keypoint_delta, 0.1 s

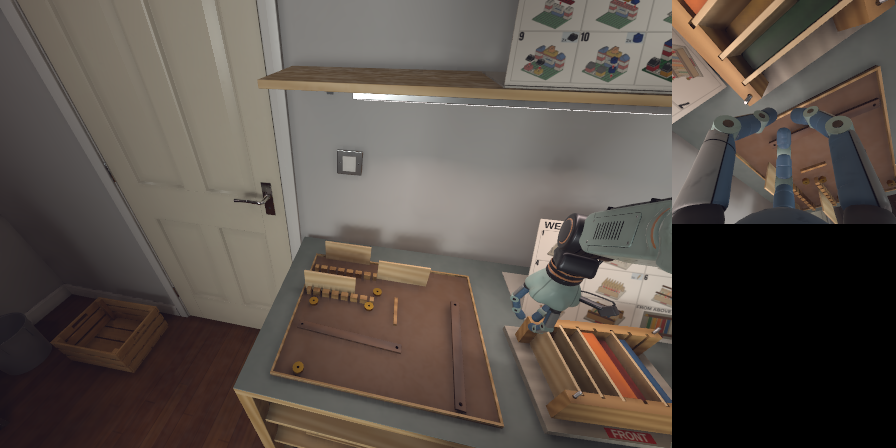R 459 561 372, 1 100 0, -95 1 -30, 19, tips 0 -18 147, 15 9 147, -15 9 147. Base. Camera 1573, 0 60 80, 100 0 0

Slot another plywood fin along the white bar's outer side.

R455500520488501505499499500t500500500i500500500m500500500 B500500500
